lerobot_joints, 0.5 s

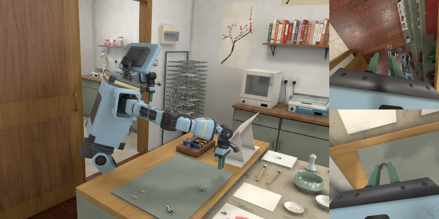R joints 101 65 -93 54 94 -80 43, 498 -631 65, 0 0 -100, -82 -58 0, 23. L joints 123 71 -84 131 105 -101 62, 342 307 241, 0 0 -100, 1 -100 0, 30. Torso joints 462. Base. Camera -266 -1772 742, 32 91 -26, 94 -33 4
{"right_j1.pos": 101.4, "right_j2.pos": 65.3, "right_j3.pos": -93.2, "right_j4.pos": 54.0, "right_j5.pos": 93.6, "right_j6.pos": -79.7, "right_j7.pos": 43.0, "right_grip.pos": 21, "left_j1.pos": 122.6, "left_j2.pos": 71.3, "left_j3.pos": -84.5, "left_j4.pos": 131.4, "left_j5.pos": 105.3, "left_j6.pos": -100.7, "left_j7.pos": 62.3, "left_grip.pos": 27, "t1.pos": 462.4, "forward.pos": 0.0, "left.pos": 0.0, "turn_left.pos": 0.0}

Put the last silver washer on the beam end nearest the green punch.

{"right_j1.pos": 102.3, "right_j2.pos": 66.5, "right_j3.pos": -92.9, "right_j4.pos": 57.3, "right_j5.pos": 92.8, "right_j6.pos": -80.7, "right_j7.pos": 45.2, "right_grip.pos": 15, "left_j1.pos": 122.6, "left_j2.pos": 71.3, "left_j3.pos": -84.5, "left_j4.pos": 131.5, "left_j5.pos": 105.3, "left_j6.pos": -100.7, "left_j7.pos": 62.2, "left_grip.pos": 27, "t1.pos": 462.4, "forward.pos": 0.1, "left.pos": -0.1, "turn_left.pos": 0.0}
